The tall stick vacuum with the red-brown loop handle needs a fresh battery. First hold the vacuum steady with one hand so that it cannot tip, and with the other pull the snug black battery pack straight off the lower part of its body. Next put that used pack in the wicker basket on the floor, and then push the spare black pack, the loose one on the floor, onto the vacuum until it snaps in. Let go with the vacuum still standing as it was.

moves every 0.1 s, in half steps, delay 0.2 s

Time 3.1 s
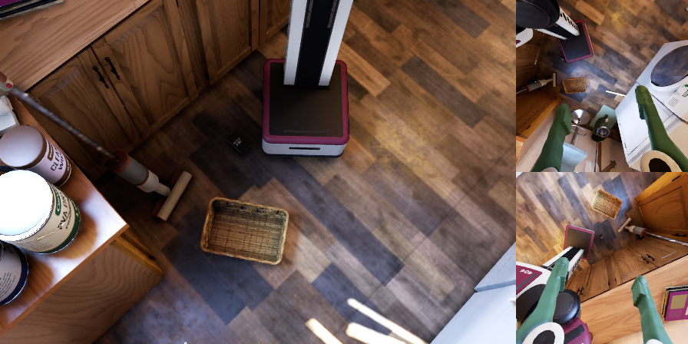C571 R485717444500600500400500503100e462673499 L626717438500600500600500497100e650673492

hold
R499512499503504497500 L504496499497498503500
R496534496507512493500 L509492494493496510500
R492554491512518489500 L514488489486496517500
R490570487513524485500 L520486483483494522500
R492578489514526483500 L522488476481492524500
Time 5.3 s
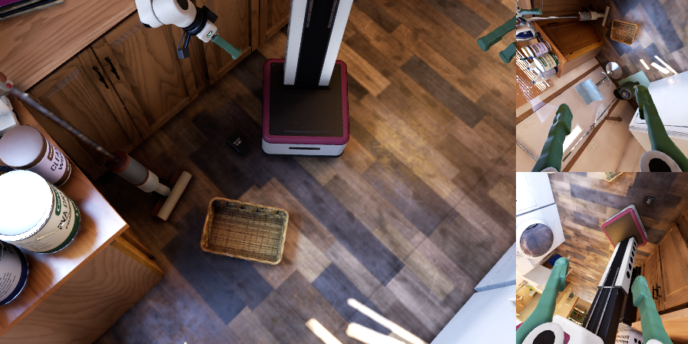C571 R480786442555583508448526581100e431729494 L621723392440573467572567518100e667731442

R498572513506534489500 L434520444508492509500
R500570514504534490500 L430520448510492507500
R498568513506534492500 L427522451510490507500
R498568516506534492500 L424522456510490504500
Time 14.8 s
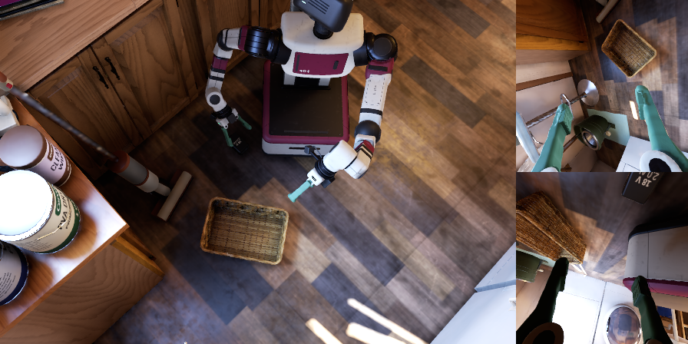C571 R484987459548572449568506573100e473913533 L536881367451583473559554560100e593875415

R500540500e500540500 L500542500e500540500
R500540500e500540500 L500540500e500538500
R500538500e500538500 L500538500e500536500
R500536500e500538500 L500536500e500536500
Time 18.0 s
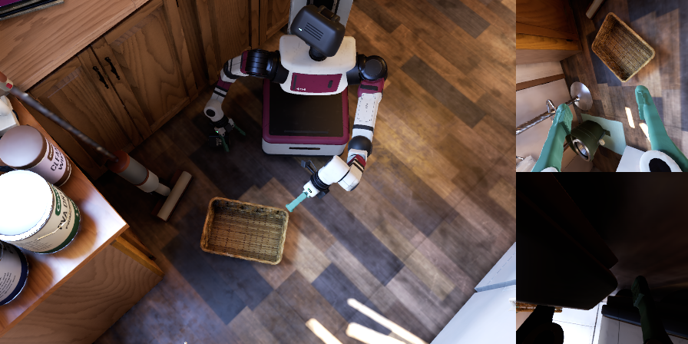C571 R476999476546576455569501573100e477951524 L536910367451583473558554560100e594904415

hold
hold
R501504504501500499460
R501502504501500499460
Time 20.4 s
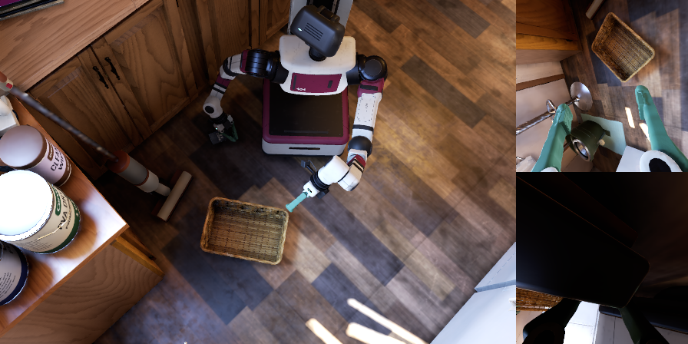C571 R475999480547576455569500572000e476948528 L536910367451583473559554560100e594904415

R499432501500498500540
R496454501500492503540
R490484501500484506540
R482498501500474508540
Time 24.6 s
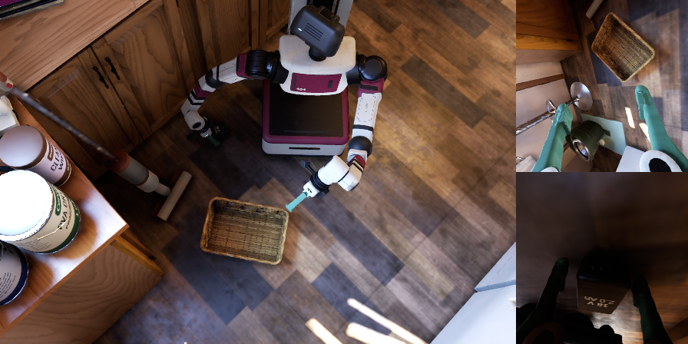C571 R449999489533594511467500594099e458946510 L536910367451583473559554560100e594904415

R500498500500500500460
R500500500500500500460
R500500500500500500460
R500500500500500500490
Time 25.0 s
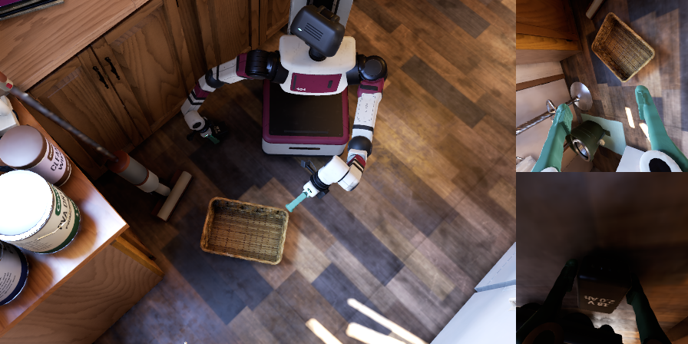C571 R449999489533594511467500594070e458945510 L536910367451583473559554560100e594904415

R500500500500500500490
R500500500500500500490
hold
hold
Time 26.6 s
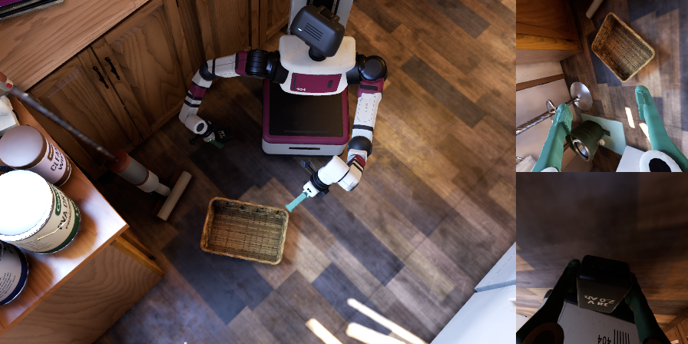C571 R460999470540591507475504597068e452938514 L536910367451583473559554560100e594904415

R548450420497510489500
R548448423497510489500
R548448423497512489500
R548446423499512490500
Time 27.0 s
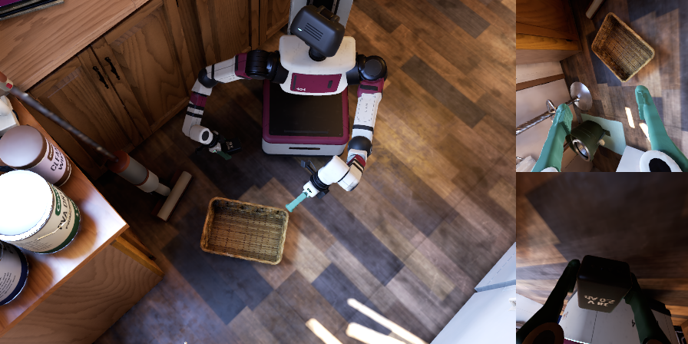C571 R470999452548588502483507598068e452940506 L536910367451583473559554560100e594904415

R547446424497510491500
R548446426497510491500
R549444427497510491500
R549442427496512490500 L503506503507498502500
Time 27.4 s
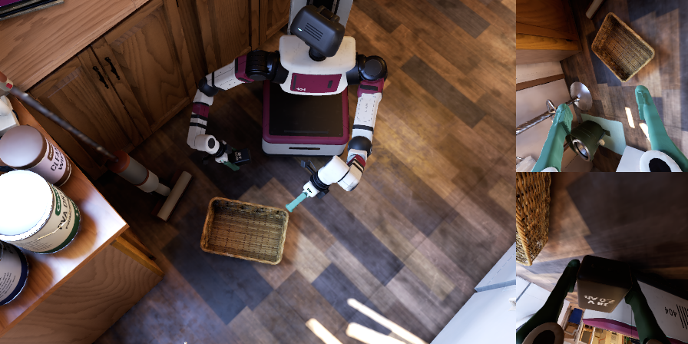C571 R481999435553585496492509599068e452943496 L536910367451583473559554560100e594904415

R548440429496512490500 L507514504515494505500
R548440429497510491500 L510520504523492506500
R546440430497512491500 L510522507525490506500
R548438432496512493500 L511522509527488508500
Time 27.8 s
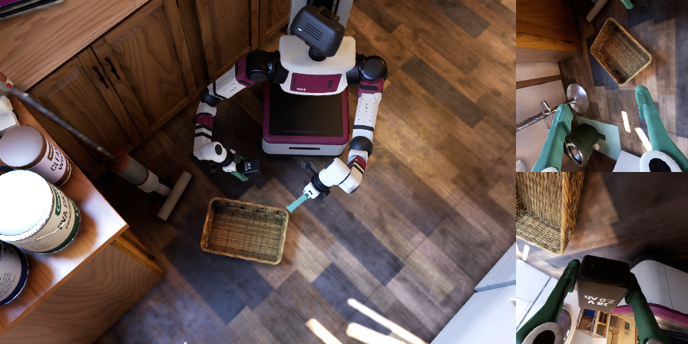C571 R492986419558581490501511599068e455945484 L537913367450584480555549568100e595904414

R549438433496512493500 L513524510528488506500
R549436433494512491500 L513524510528490506500
R548436434494512491500 L511524509527490508500
R548434434496514493500 L511522509527488508500
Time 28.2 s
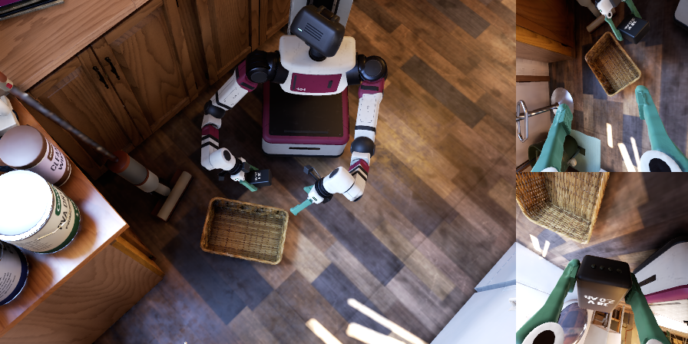C571 R502973404561577482511514598068e459946470 L539918369447584494546535581100e597904414

R549432436496514493500 L511522509527488508500
R549432439496514493500 L508518509523490506500
R549432439496514493500 L506514506518494505500
R548430440494514491500 L504506504510496502500
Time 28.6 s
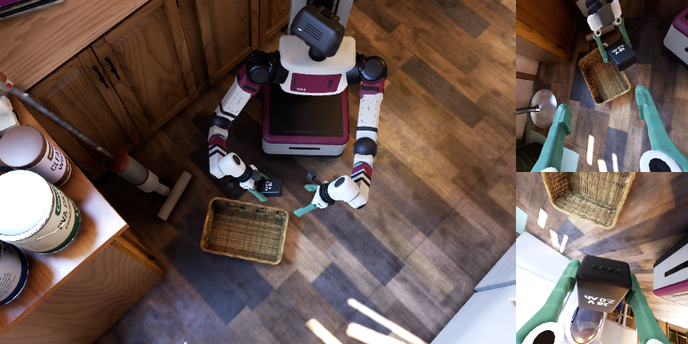C571 R513959389562574474522515596068e466943456 L541923371442582505537521591100e599906414

R546432441494514491500 L501500501
R540440453494514494500
R530452465496510496500
R516474482
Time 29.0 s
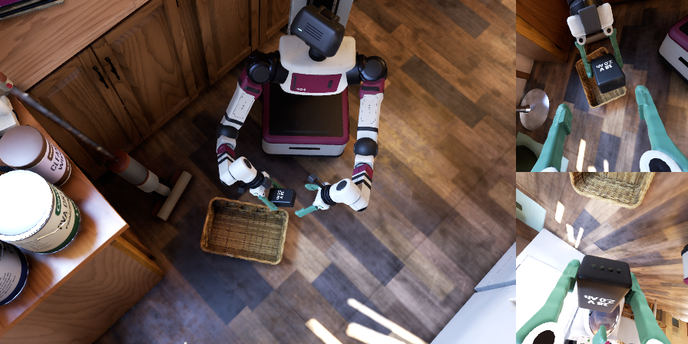C571 R524945377562570465533517593068e473938443 L542924371442581508535517592100e599906414

R506492494499502499500
hold
hold
R499496501 L491518508497494503500
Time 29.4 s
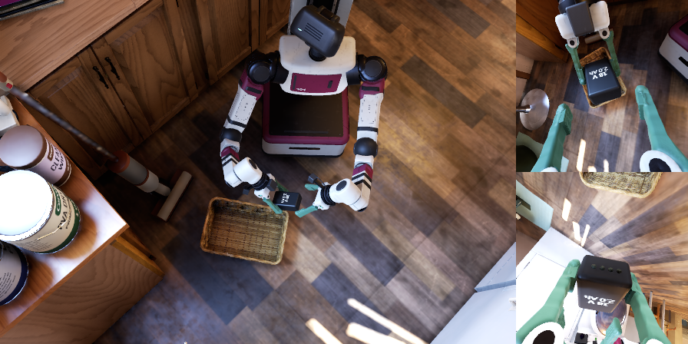C571 R526942374562569463536518592068e475937441 L542924371442581508535517592100e599906414

L481536512494488506500
L474544511496488504500
L472540505497492503500
L474534502
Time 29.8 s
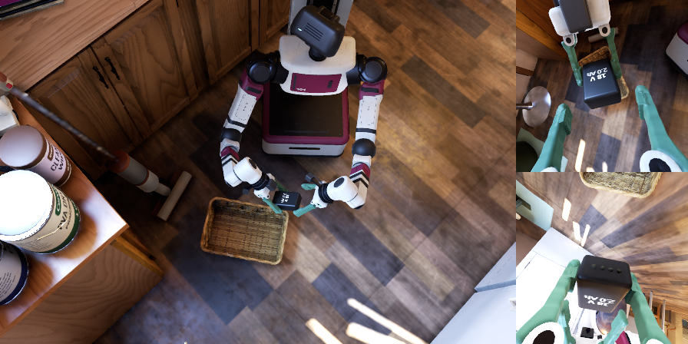C571 R526941374562569463536518592068e475937441 L538931373439579502529520594100e598915418

R500498500 L482524501
L487516501
L493512501
L496506501
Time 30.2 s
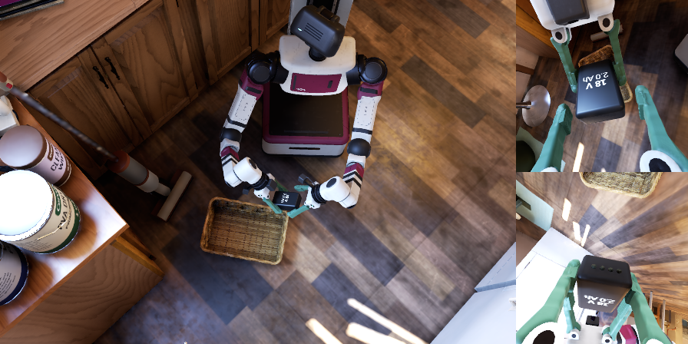C571 R526941374562569463536518592068e475937441 L534937373439579500527521594100e596919419

hold
L500498500
L500498500500500500460
L500498500500500500460
L500498500500500500460
hold
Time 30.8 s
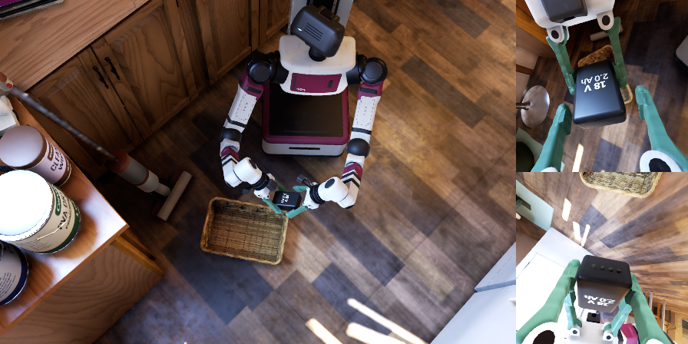C571 R526941374562569463536518592068e475937441 L533938374439579500527521594100e595919420

L500500500500500500460
L501500501500500500460
L501498501500500500460
L500498500500500500460
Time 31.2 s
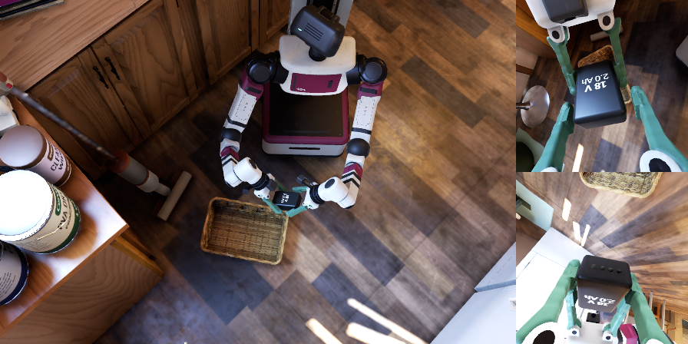C571 R526941374562569463536518592068e475937441 L533938373439579500527521594079e595919420

L501500501500500500460
L501500501500500500490
L501500501500500500490
L500500503500500500490
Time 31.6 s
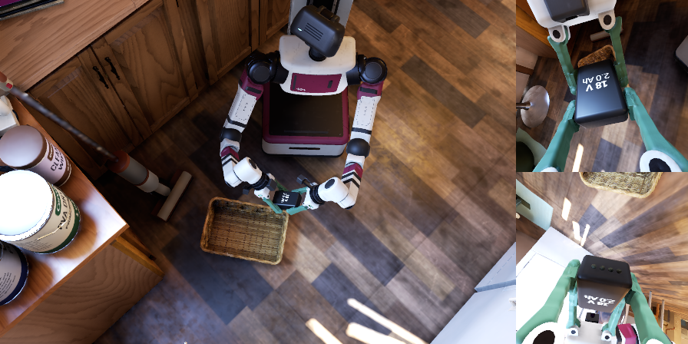C571 R526941374562569463535518592068e475937441 L533937373439579500527521594066e595919420

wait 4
R499498499501502499532
hold
hold
hold
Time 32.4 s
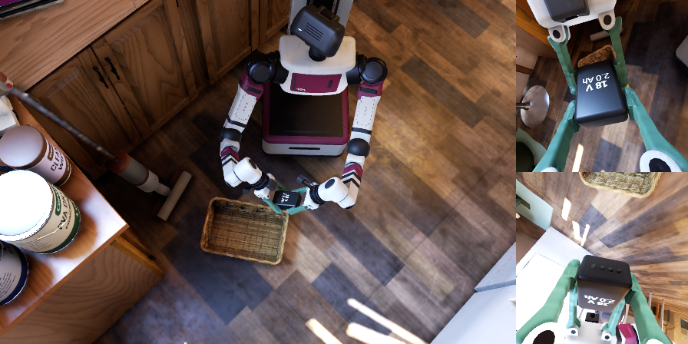C571 R526942374562569463535517592068e475937441 L533938373439579501527520594066e595919419

hold
R500500500
R501500501500500500500
hold
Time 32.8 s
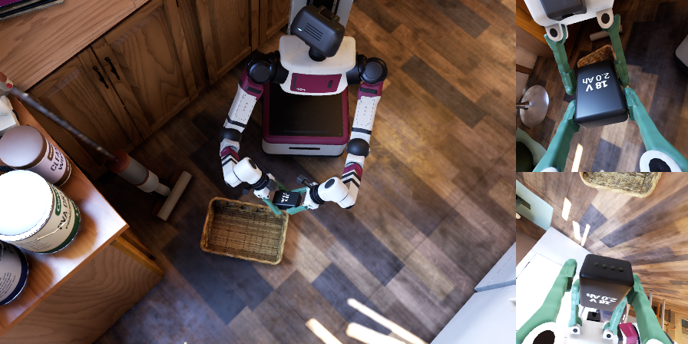C571 R526941374562569463536517592086e475937441 L533938374439579501527520594066e595919420

R500500500
hold
hold
hold
R491490506
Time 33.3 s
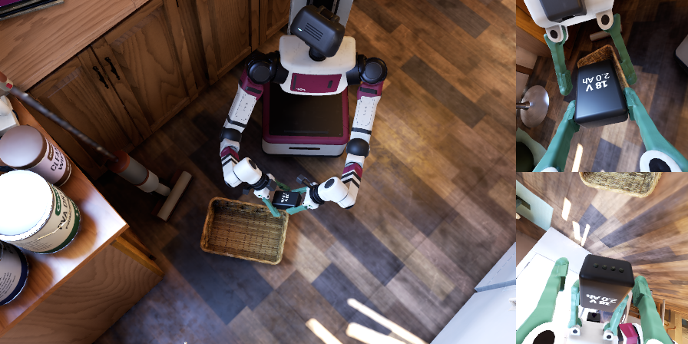C571 R526941374562569463536517592100e475937441 L533938374439579501527520594066e595919420

R474472517
R456464520501504501500 L510506499500498503500
R442472517504512501500 L527522496503496506500
R436494506508522500500 L544540497505492511500
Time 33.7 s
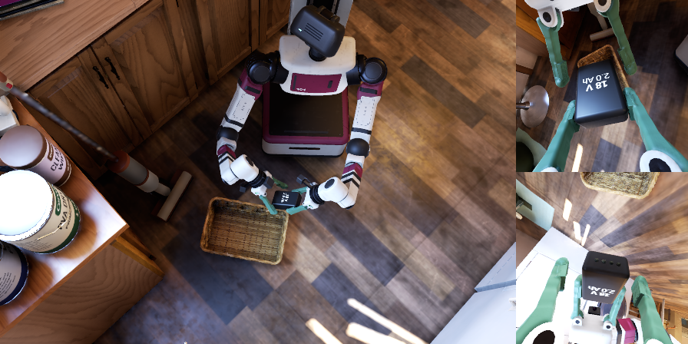C571 R520937377561569462537517591100e469934442 L534938373439579500527521594066e596920420

R438522493511530500500 L558554497508488514500
R441540488511532500500 L567560497508486517500
R441542485510534502500 L568562501507486516500
R441542485510536502500 L568562504507486513500
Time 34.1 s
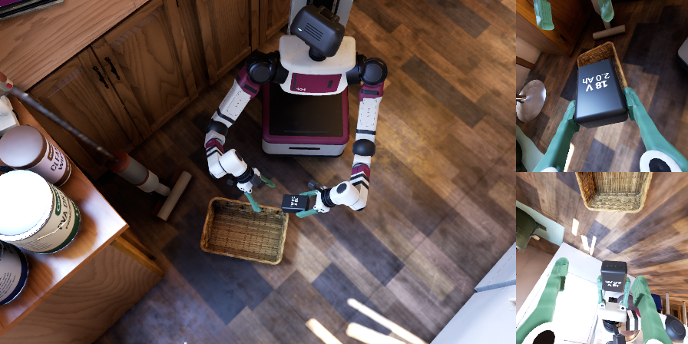C571 R506940376553572456555510583100e460932448 L546950372431572499517518597066e606930425

R441542488510536502500 L569562505507484513500
R439542489510534502500 L571560507505482514500
R438542490510534502500 L569558508505482514500
R438540490508536500500 L569558511507480513500
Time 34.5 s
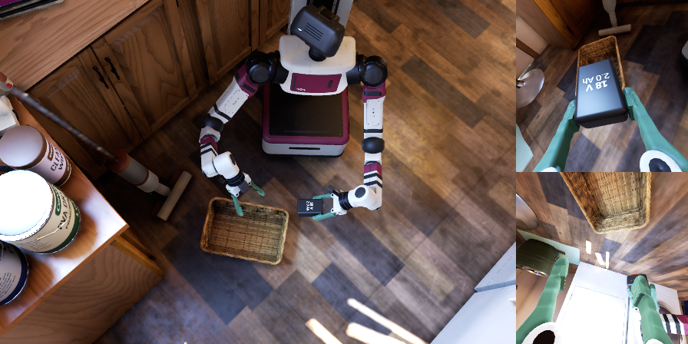C571 R493950373539577449575505566100e457933453 L562964373424565493503514599066e618940434

R438540490508536500500 L569558514505480511500
R438542493508536503500 L570558515503480511500
R436542495507536502500 L570558518505478511500
R435542496507536502500 L572556520505476511500
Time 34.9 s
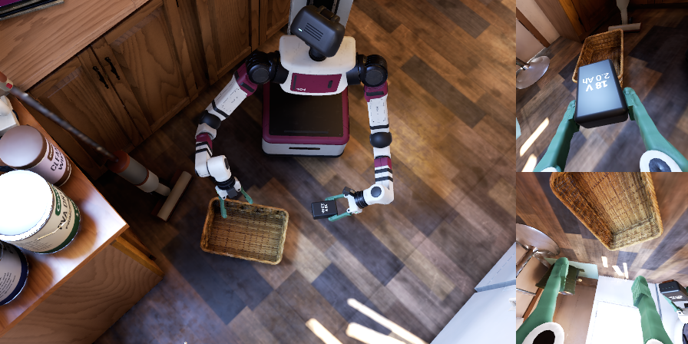C571 R479959371525581446590501543100e454933456 L577978376420558483486509599066e627947444

R436542497507536502500 L572554522504476510500
R439540498506536500465 L573556524504476507500
R439540500506536500500 L570554524504474507500
R438540502507536502500 L565548524504476507500
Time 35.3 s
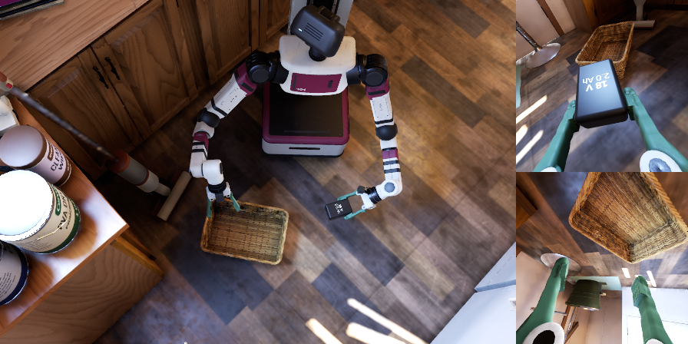C571 R465968370510584446599499517100e453934459 L593991381420552471468504595066e634951455

R436540503506536503500 L553538521503480506500
R445536503504532501500 L535524513501486504500
R455530502503526500500 L514510506
R472518502501518501500
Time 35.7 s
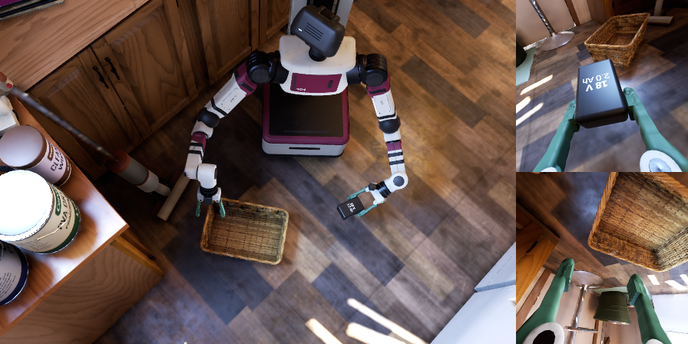C571 R451978371495586449599499490077e453934459 L605999385423550460453500588066e638953463

R487506501
hold
R500498500500500500500 L500498500
hold
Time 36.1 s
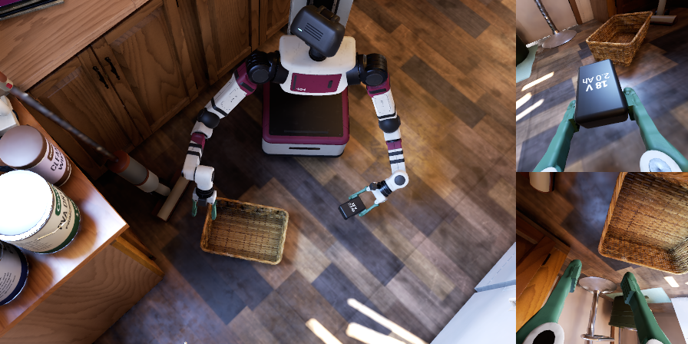C571 R447980371491586451598500482065e454934459 L605999385423550460453500588066e638953463

R500502500 L500500500
R500512500e500512500 L500510500e501512501
R501526501e500528500 L500524500e500528503
R501538501e500538500 L501536501e500538503
R500548500e503542500 L501546501e499540499
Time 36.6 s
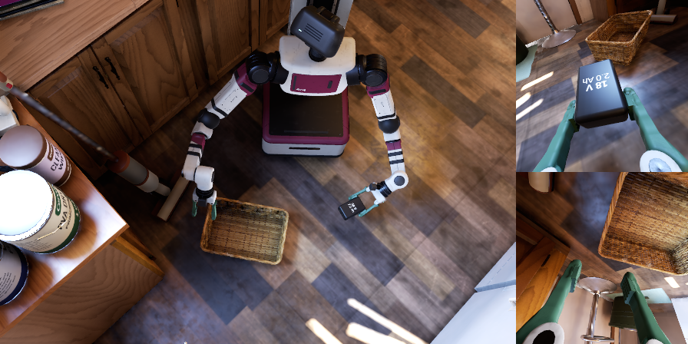C571 R447983371491586451598500482065e454937459 L605999385423550460453500588066e637956463

R500550500e504544499 L500550500e497540497
R500544500e501542499 L499542499e499540499
R499542501e500540500 L501538499e501540501
R499540501e500540500 L503538500e501540501
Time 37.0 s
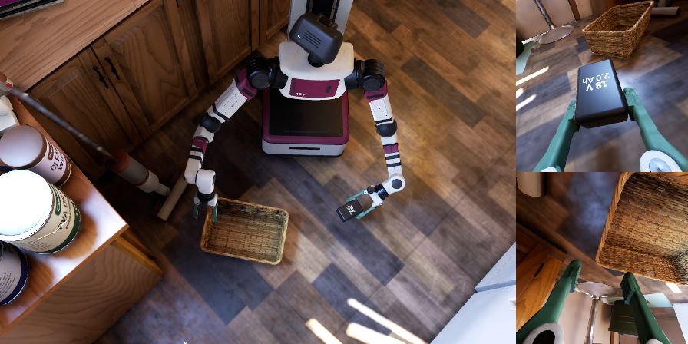C571 R447994371491587451598500482065e454947459 L605999385423550460453500588066e637965462

R500538500e500540500 L501538501e503540503
R500538500e501540499 L500538500e500540503
R500538500e500540500 L500536500e501540501
R500538500e500540500 L500536500e501540501
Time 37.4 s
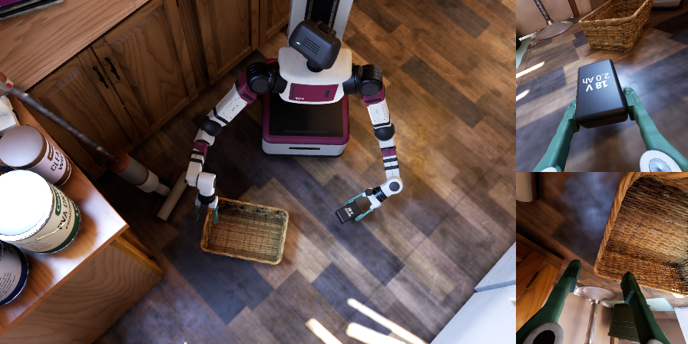C571 R447999371491586451598500482065e454956459 L606999385423550460453500588066e637974462

R500538500e500540500 L500538500e501540501
R500536500e499538499 L500534500e501540504
R500526500e496536499 L500524500e506540509
R500514500e497522500 L501512501e506526506
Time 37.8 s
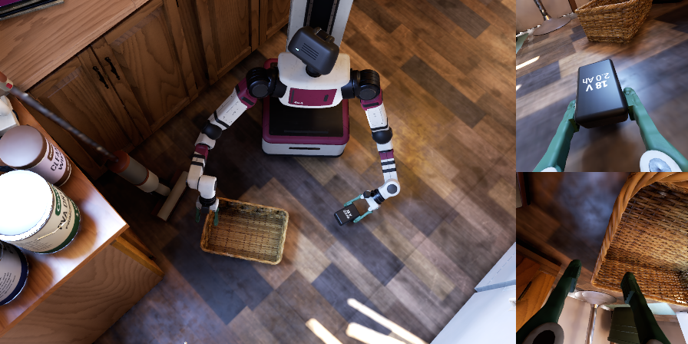C571 R447999371491587451598500482065e454965459 L605999385423550460453500588066e637983462

hold
R500498500
hold
hold
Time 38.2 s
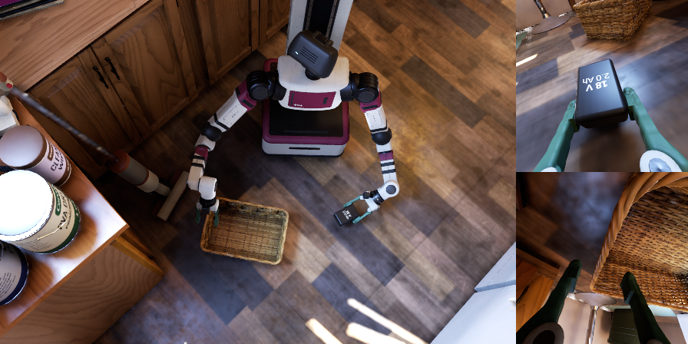C571 R447999371491586450598500482065e453967459 L606999385423550460453500588066e638986463

R501504499 L500500500
R499516493 L500508500
R497526486 L499516499
R498532480501500501500 L499520499
R496532482 L500520500
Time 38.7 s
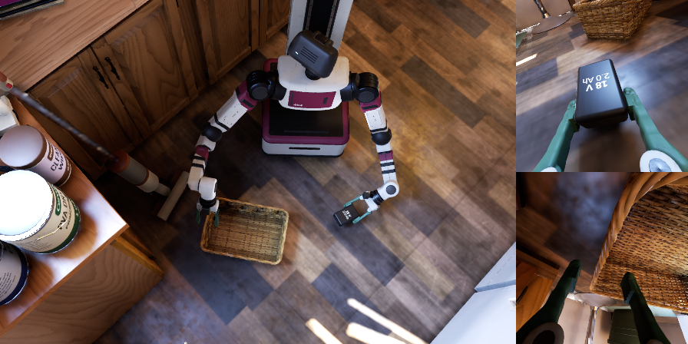C571 R447999370491587451598500482065e455968457 L605999385423550460453500588066e637986462

R497528486 L500518500
R497522489 L500514500
R499514490 L500510500500498500500
R499510493 L500508500
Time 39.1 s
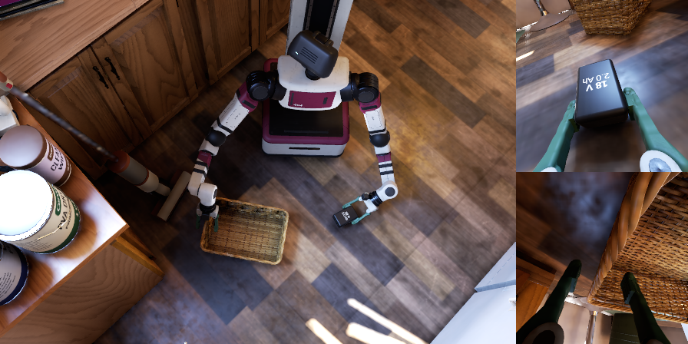C571 R446999367491587451598500482065e459968452 L605999385423550460453500588066e635986459

hold
hold
hold
R500500500500500500460 L500498500499500501534
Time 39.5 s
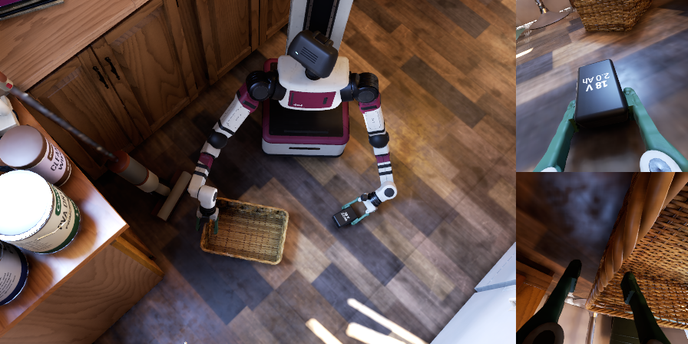C571 R446999365491587451598500482065e460968451 L605999385424550459452499588066e634986459

R500500500500500500460
R500500500499500499460 L500498500
hold
R500498500500500500460
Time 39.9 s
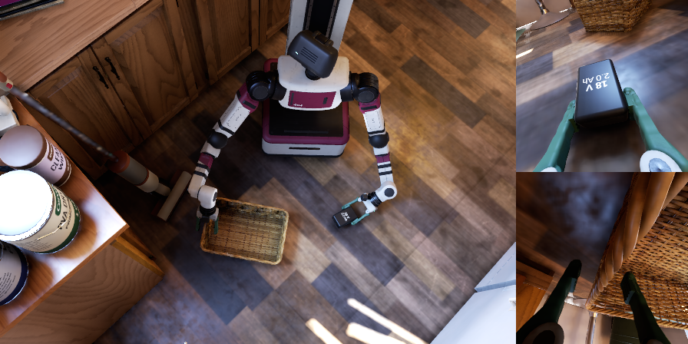C571 R446999365491587451598500482064e460968451 L605999385423549459452500588066e634986459

R500498500500500500460
R500500500500500500460
R500500500500500500464
hold
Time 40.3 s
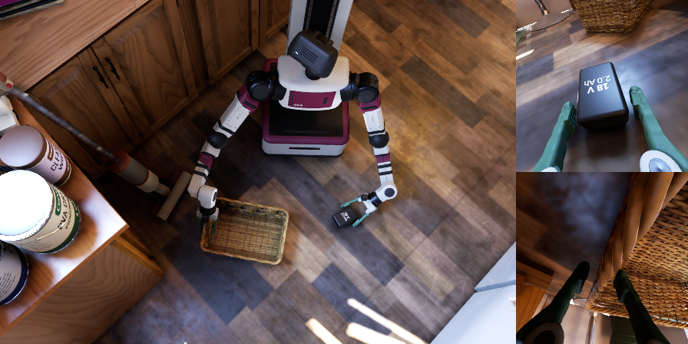C571 R446999365491587451598500482032e460968451 L605999385423549459452500588093e634986459

hold
hold
hold
hold
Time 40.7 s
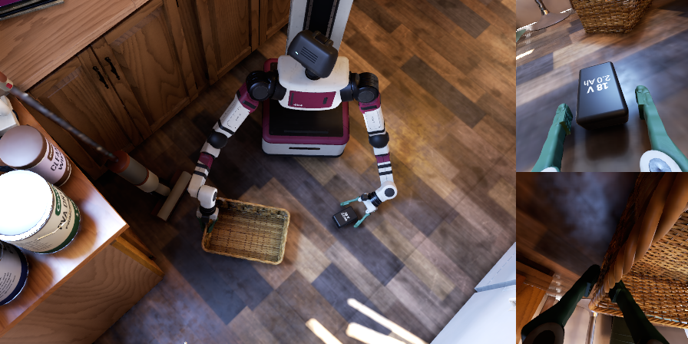C571 R446999365491587451598500482008e460968451 L605999385423549459452500588100e634986459

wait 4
R500498500
hold
hold
R516494496500496503500 L504494501
R533492491500492503500 L508488506
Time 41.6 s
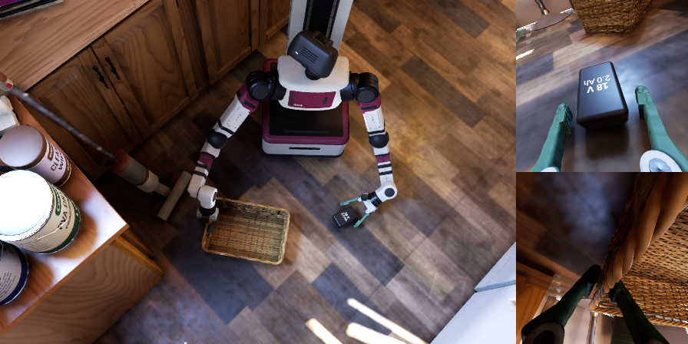C571 R446999365491587451598499481008e460968451 L605999385423549459452500588100e634986459

R548496487500488500500 L514484509
R560498484500484500500 L518478510
R564498483500484500500 L524468513
R563498484500484500500 L531460518
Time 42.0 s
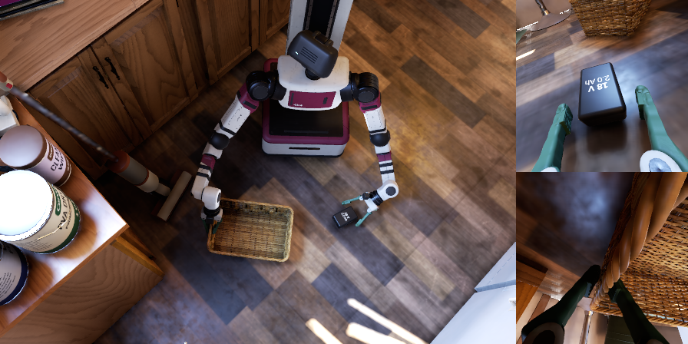C571 R454999363494587451599500487007e463970449 L607999386423549459452500588100e637986462

R564498483500484500500 L534460518
R564498483500484500500 L529464516
R564500483500484500500 L517478509
R564500483500484500500
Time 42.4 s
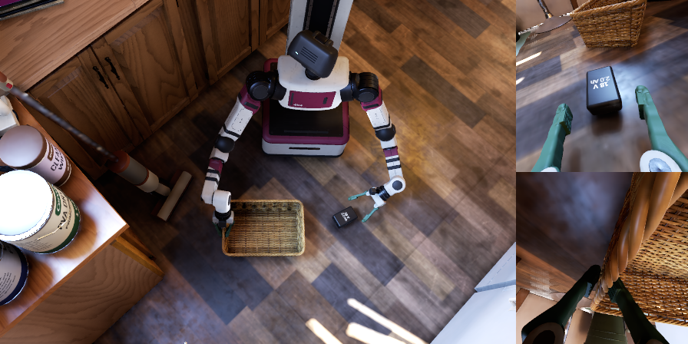C571 R469999359500587451600500500007e469971446 L614999390424550459452500588100e645985469

R564498483500486500500
R564498483499486499500
R565498481499484499500
R563498484499486501500
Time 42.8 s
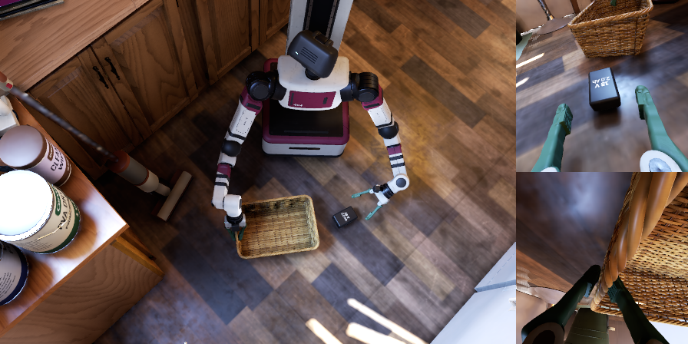C571 R483999355506587451599499511007e477972441 L616999391423549459452500588100e645985469

R551500487499488501500
R537504489499492499500
R520504495499496499500
hold
